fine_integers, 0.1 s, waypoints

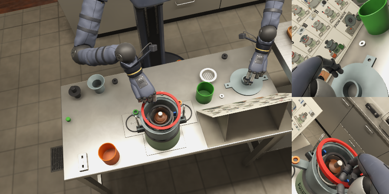R 540 -201 267, -1 1 -100, 98 22 0, 0, tips 16 36 106, 18 56 108, 6 45 63, -10 42 56, -22 42 51. L 493 320 64, 0 0 -100, -79 61 0, 64, tips 15 -8 125, 24 -86 126, 6 -86 125, -10 -40 66, -22 -39 60. Base. Camera 1023 -286 1178, -47 7 -88, 32 94 -9
54015,-20084,26695,-19620,-24432,-23,0,1620,3613,10590,1849,5588,10817,618,4490,6333,-1035,4191,5611,-2185,4160,5108,49293,32003,6407,-13839,28201,20,6374,1502,-762,12476,2363,-8628,12550,610,-8644,12531,-962,-4004,6639,-2153,-3928,5992,0,0,0

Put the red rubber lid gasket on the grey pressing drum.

54182,-20641,26098,-19612,-24434,41,0,2020,4813,9990,2149,4188,9817,618,4490,6233,-1058,4214,5594,-2129,4116,5160,49306,31977,6453,-13836,28202,20,6421,1504,-729,12475,2360,-8649,12550,605,-8664,12533,-971,-3980,6606,-2104,-3861,5964,-1,2,-2
